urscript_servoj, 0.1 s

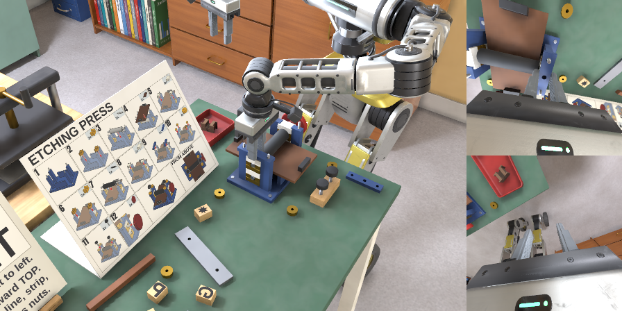R joints 132 66 -115 133 -68 89 -117, 304 -235 1042, 0 0 -100, 0 -100 0, 48. L joints 103 27 -107 87 -78 79 -19, 490 112 958, 0 0 -100, 97 25 0, 21. Torso joints 407. Base. Camera 1111 743 1761, -48 -55 -68, -75 66 0
servoj([2.3105, 1.1444, -2.0149, 2.3218, -1.1947, 1.5492, -2.0335]) # right
rq_move(143) # right
servoj([1.7922, 0.4685, -1.8725, 1.5119, -1.3585, 1.3851, -0.3282]) # left
rq_move(206) # left
set_torso([0.407])
set_base([0.000, 0.000, 0.0000])

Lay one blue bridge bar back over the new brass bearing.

servoj([1.7906, 0.4695, -1.8728, 1.5125, -1.3590, 1.3830, -0.3287]) # left
rq_move(255) # left
set_base([0.000, 0.000, -0.0003])
